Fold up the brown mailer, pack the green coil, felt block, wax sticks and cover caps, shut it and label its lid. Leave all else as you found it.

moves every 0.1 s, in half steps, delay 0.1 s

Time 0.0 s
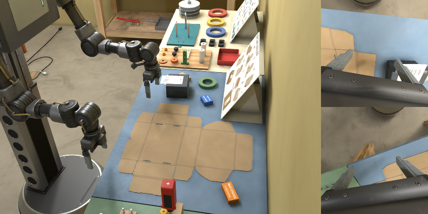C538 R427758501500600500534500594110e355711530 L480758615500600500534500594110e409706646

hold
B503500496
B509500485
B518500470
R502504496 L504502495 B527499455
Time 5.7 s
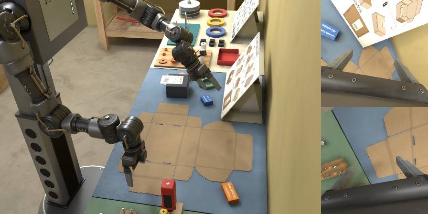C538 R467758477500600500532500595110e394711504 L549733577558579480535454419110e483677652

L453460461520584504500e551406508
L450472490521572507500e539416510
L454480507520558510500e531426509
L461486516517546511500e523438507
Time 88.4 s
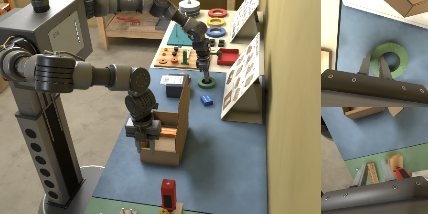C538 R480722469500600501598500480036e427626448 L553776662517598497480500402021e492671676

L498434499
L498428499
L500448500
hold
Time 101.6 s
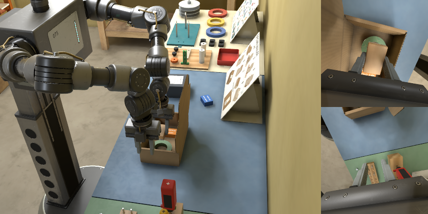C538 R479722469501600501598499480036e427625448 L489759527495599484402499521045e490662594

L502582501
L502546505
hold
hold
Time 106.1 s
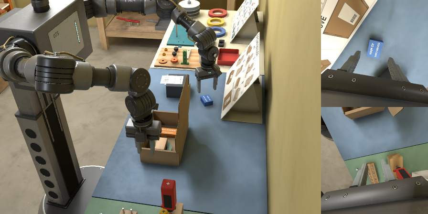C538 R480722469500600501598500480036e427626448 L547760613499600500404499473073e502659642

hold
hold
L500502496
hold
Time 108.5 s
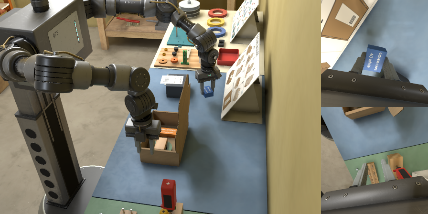C538 R479721469501600501598499480036e427625448 L547763613500600500404500474044e501663641

hold
hold
hold
hold
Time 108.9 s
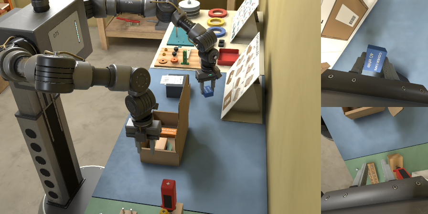C538 R480721469500600501598500480036e427625448 L547763613500600500404500474044e501663641

L497498501
hold
L499500502
hold
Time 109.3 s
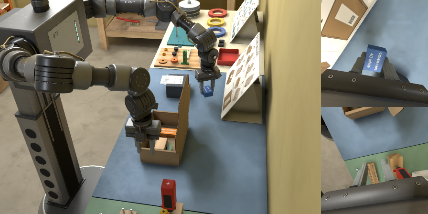C538 R480721469501600501598500480036e427625448 L547763613500600500404500474044e501662641

hold
L446486499500508500500e499492556
L396474496500516500500
L362462495500520500500
L357460491499520502500
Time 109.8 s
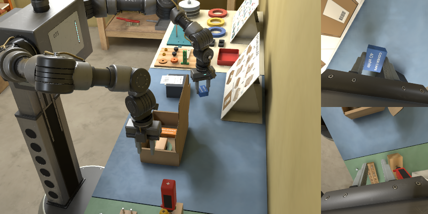C538 R480722469500600501598500480036e427626448 L535760612500600500402500480044e500659655

L360462477499520502500
L368466458499520502500e501474509
L387470427499520502500e512476460
L407474401501520503500e518480414
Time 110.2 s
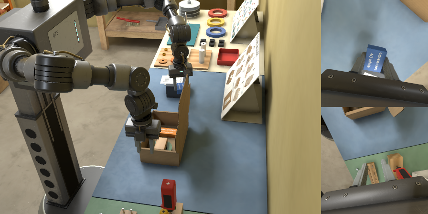C538 R479721469500600501598500480036e427626448 L509753607501600500400501493044e500654658

L438480377502520501500
L461486363502522501500
L482492356500520500500
L493494354498520499500
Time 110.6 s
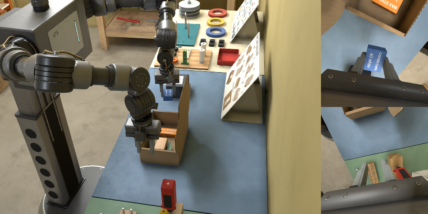C538 R479721469501600500598500480036e427625448 L498749584500600501400500507044e502653634

L498502358498520499500
L499516366498520499500
L500560405
L501600446498506499500
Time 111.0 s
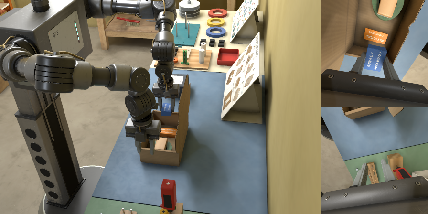C538 R479721469501600500598500480036e427625448 L497751557500600500402500519044e497657610

L502608484
L503584499
L502552505
L498528504501500498514
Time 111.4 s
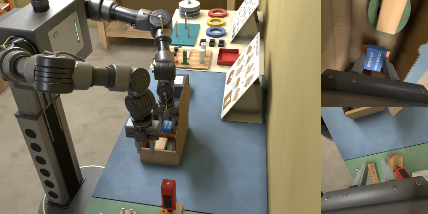C538 R480722469501600501598500480036e427625448 L497768553499600500402500521044e495667605

hold
L499514502
hold
R503496508 L502492501
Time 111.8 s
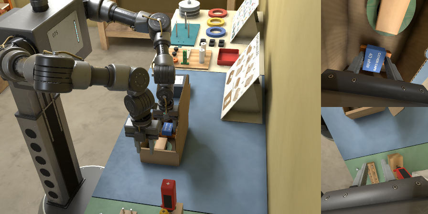C538 R479722469501600501598500480036e427625448 L497771553500600500402500521058e494670605

R504474547503500499500 L499444502
R511452589507500499500 L498392504500500500479
R516436619509500499500 L502360516
R518436624509500499500 L504362536e521390548
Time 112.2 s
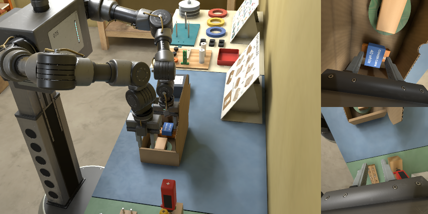C538 R481718476501600503598499480036e429623450 L497762553500600500402500521058e496664606

R518438624509500499500 L506376563e519390570
R519438621509500499500 L508386586e515396590
R521436621509500499500 L511390600501498503500e506396600
R529436618509500499500 L519394601e498398605
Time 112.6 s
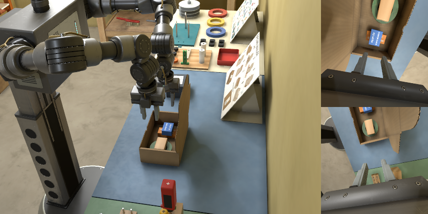C538 R485704503502600509598500480036e436615464 L499735565501600500402501521037e500639624

R558448595509500499500 L547410584
R590464561509500499500 L580430559501500503500
R619484521509500499500 L615460519
R623500490507500499500 L627486492
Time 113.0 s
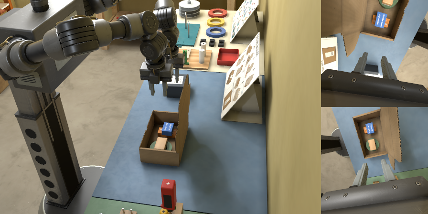C538 R494695519502599514598501480036e442613475 L506720579500600499402500520037e499628635

R587504482 L591502484
R538502487 L539502490
R502498496501500498500 L503498499
hold
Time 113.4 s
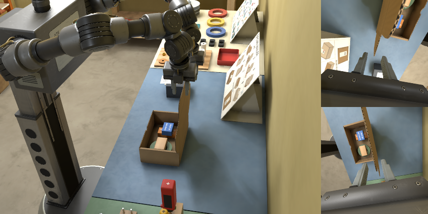C538 R512695517502599517598502480036e449616488 L525719577498600500402498520037e498629630

hold
hold
R505504498
R505504498 L503504497
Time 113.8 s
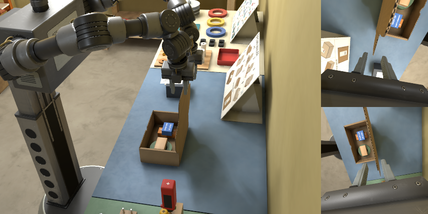C538 R511695517503598517598501480036e449616487 L524718578499600500402499520037e498629630

R503502499 L503502499
hold
L500500500
hold
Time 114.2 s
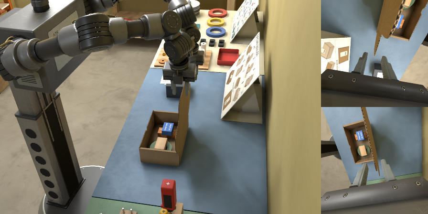C538 R512695517503598517598501480036e449617488 L524719578499600500402499520037e498629629

hold
R500534506500500500494 L498522499500500500492
R499566513500500500480 L496542500500500500478
R499588517 L496556500
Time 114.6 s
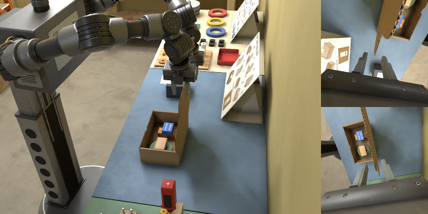C538 R512698518502598517598501480035e450620487 L524721577499600500402499520028e499632629

R503578514500500500471 L500548500500500500479
R502550510 L500532500
R498520504
hold
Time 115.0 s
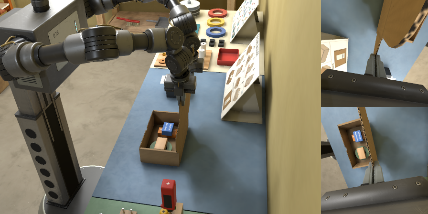C538 R512709520503598517598501480002e452626487 L524727577499600500402499520002e500635628

R501518503499500497500
R499520502494500478500e483508447
R492520503489500452500e466510408
R486522503485500431500
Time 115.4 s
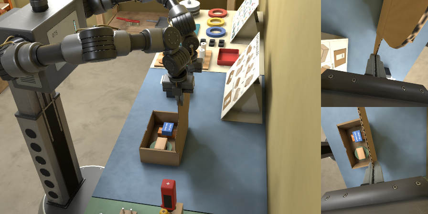C538 R511709520513598515597491480002e449626478 L524727577499600500402499520002e500635628

R485524505486500425500
R488528504486498423500
R491526505487498427512
R496522505492500451500
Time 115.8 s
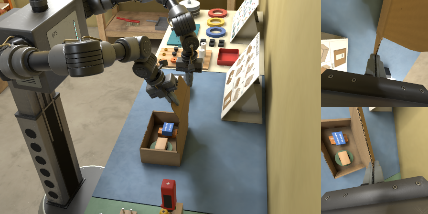C538 R507711521560580505580442484002e444629466 L524727577500600500402500520002e500635628

hold
R502506501
R502504496500500504507
R501500481502500520500
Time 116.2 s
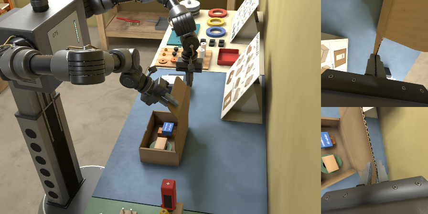C538 R507713522571570503570430485015e445632466 L524727577499600500402499521002e500635628

R503494460507500540507
R500484433511500557500
R495480413513500564506
R491492406504502564500
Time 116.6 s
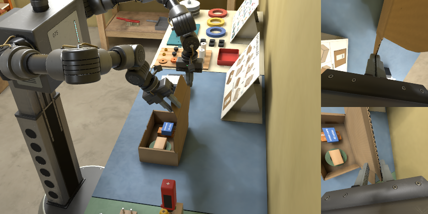C538 R507712515554584506583447483030e441629462 L524727577499600500402499521002e500635628

R495512412495504560500
R502538427488504560500
R509552441486504559500
R510542465490504541500
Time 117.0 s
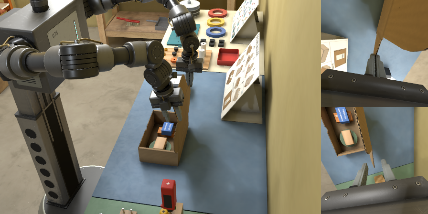C538 R505713498517598505597484481036e443626466 L524727577499600500402499520002e500635629

R507520488
hold
hold
R501502498
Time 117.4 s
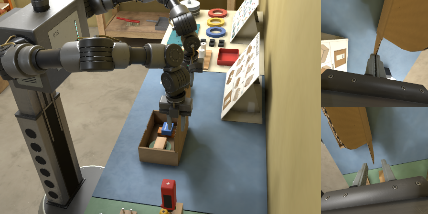C538 R506718494499600501598501479036e450630478 L524728577499600500402499520002e500635628

hold
hold
R503502503
hold
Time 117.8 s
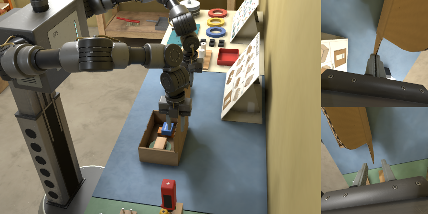C538 R506718494499600500598501479036e450630478 L524728577499600500402499520002e500635628

hold
hold
R498524499500502500492
R494548500499502502478
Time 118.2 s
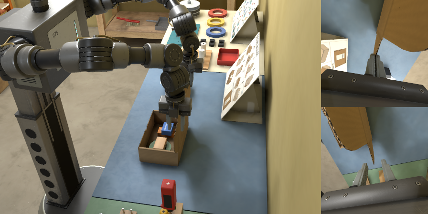C538 R506718494499600500598501479036e450630478 L524727577499600500402499520002e500635628

R494560500
R498550499500502500484
R503530499
R502514501
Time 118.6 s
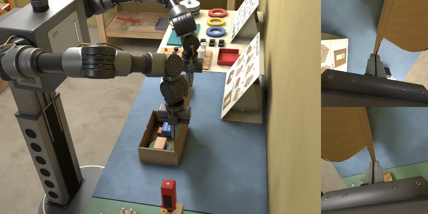C538 R505727494499600500597501478002e451635477 L524727577499600500402499520002e500635628

hold
R500514500502504501500 L500510500499498502500
R490514502500522500500 L491510501500480500500
R480514507501546498500 L478512502499458497500
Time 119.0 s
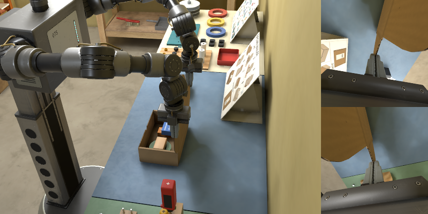C538 R504727494499600500596500473002e450636476 L523727577500600500401500516002e500635629

R471516512500560496500 L468512500499442497500
R470516516502564496500 L466512499499438497500
R471516518502566496500 L467512495497436497500
R474516522502566496500e489514478 L469512491497436497500e500500504
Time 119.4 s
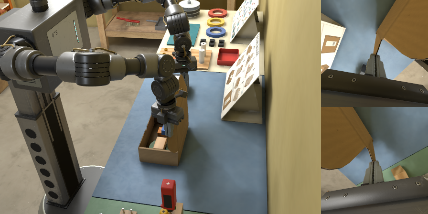C538 R498727497503600499578497438002e447637469 L516728578504600499403503477002e500637633

R477518525502566494500e492514482 L470514488497434497500e498492495
R478518528503564493500e493514486 L469514487495436496500e499496491
R477520529504564491500e494502489 L467516484494436493500
R479520530505562489500e498504495 L468516483492436492500
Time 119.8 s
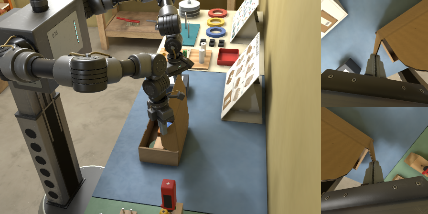C538 R494728502509600498545494411002e445638466 L510729575509600498421506439002e500636633

R480520533505562489500e500512496 L471516481490436492500
R482522534507562488500e502522496 L472518478489438491500e500508478
R484524534509560484500 L472520478486438488500e497498471
R482526534508556480500 L472522478485440485500e496502462
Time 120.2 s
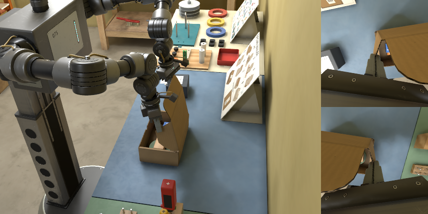C538 R490730507517599496509494401002e445639465 L504730572516599496448505415002e500638630

R481532531509552473500 L472526480481446477500
R477538529507546466500 L469532485480454470500e492512436
R469550522501530455500 L464544494481472457500e481512399
R463554515495512448500e526536541 L461548501485488453500e461506358
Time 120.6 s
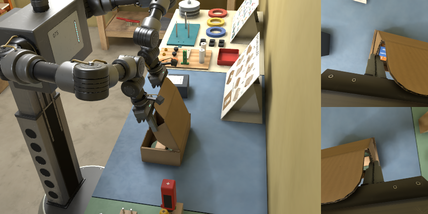C538 R485736513539592490474501403002e447646466 L498737569540591491481499402002e498639616

R471540507496500464500e523520540 L471534503490498466500e466508384
Re513502521
R497504503500500500500
L502500501
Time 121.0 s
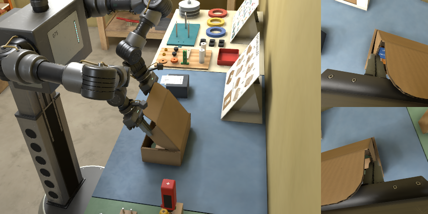C538 R482741514554584488474503403002e450648471 L494741569553584488482497402002e494640602

hold
R499504502
hold
L498498499
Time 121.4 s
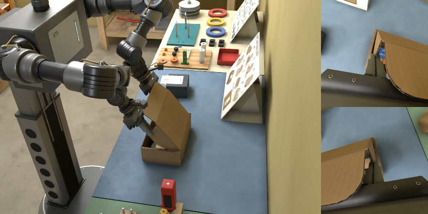C538 R482741514554584488474503404002e450648472 L494741570553584488482497402002e494640602

L497496501
L496494500
L496494500
hold
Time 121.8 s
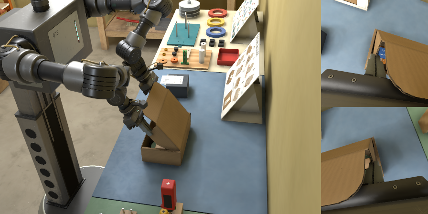C538 R482741514554584488474503404002e450648471 L493740570553584488482498402002e493640601

hold
hold
R507504503500500500518
R512500503
R502484505
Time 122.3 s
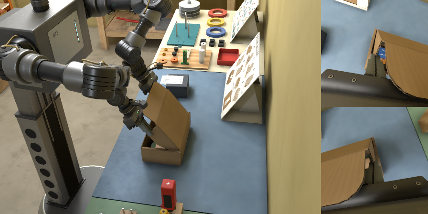C538 R482741514554584488474503404013e450649471 L493740570553584488482497402002e493640601

R483460504500496500500e502454512
R471436497499482502500
R470420488500466506500
R477420482502448512500
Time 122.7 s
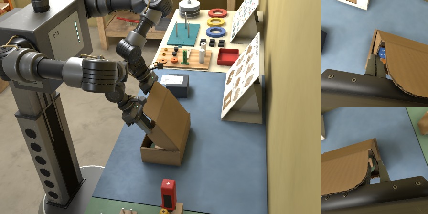C538 R479733514554584491480502402020e446639467 L493740570552584488482497402002e493640601

R480428481503436514540
R485432485503430514540
R488432493503428514540e410474415
R495434511503428514540
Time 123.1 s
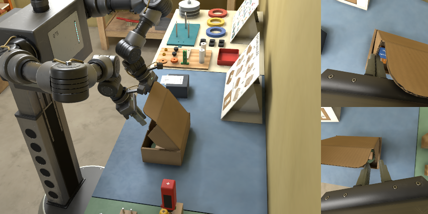C538 R476720511547588510515503401031e432635450 L493740569552584488482497402002e493640602

R501438529503428514540
R510450545503428514540
R519462553503428514536
R523476559500430515500
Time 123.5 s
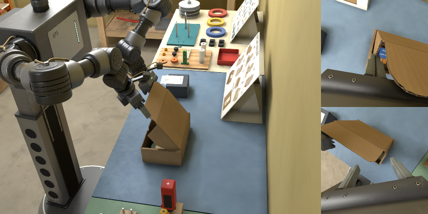C538 R476709515529591530558508419089e425630444 L493740570553584488482498402002e493640601

R526480563500430515500e560476570
R525488565500430515500e565476583
R523498564503434514500e566484592
R521534559502450510500
